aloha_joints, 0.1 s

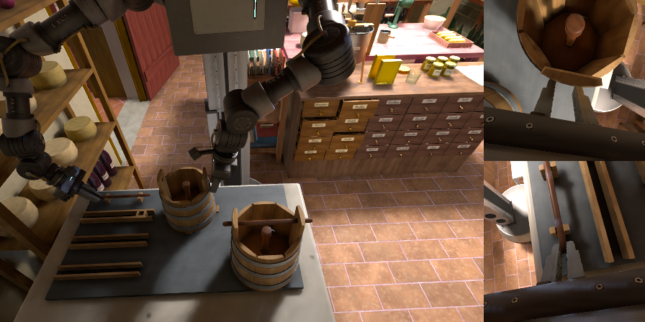R joints 42 67 -104 66 -22 39 -167, 323 -523 40, 7 57 -82, 99 -12 0, 9. L joints 79 -7 -119 83 -44 -5 -98, 430 -103 149, -3 -30 -95, -99 13 0, 28. Torso joints 939. Base. Camera 973 -92 774, -71 10 -70, 16 99 -1
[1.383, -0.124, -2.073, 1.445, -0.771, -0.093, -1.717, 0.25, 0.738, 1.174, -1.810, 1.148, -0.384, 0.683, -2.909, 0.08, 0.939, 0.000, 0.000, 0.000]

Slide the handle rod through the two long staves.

[1.382, -0.125, -2.073, 1.443, -0.769, -0.091, -1.718, 0.25, 0.749, 1.187, -1.810, 1.168, -0.392, 0.674, -2.908, 0.00, 0.939, 0.000, 0.000, 0.000]
